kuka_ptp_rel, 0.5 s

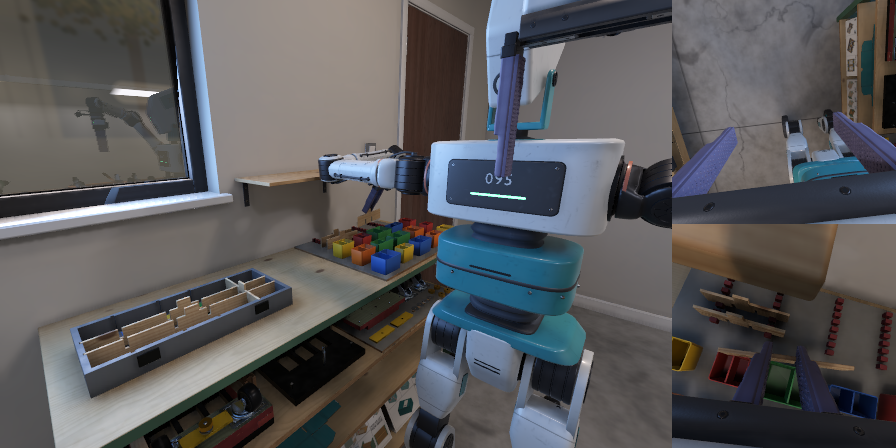R joints 95 88 79 107 -64 -105 -107, -242 -614 157, 5 -48 -88, -99 -11 1, 31. L joints 152 23 -124 80 -36 100 -136, 414 150 413, 0 0 -100, 0 -100 0, 128. Torso joints 386. Base. Camera 793 185 443, -70 -67 -26, -69 73 -2

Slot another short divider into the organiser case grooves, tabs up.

R: PTP_REL {A1 -3.16, A2 -20.30, A3 2.20, A4 19.68, A5 -3.78, A6 -1.37, A7 -3.77}
R: GRIP(19.8)
L: PTP_REL {A1 0.00, A2 0.07, A3 0.00, A4 0.13, A5 -0.03, A6 -0.07, A7 0.03}
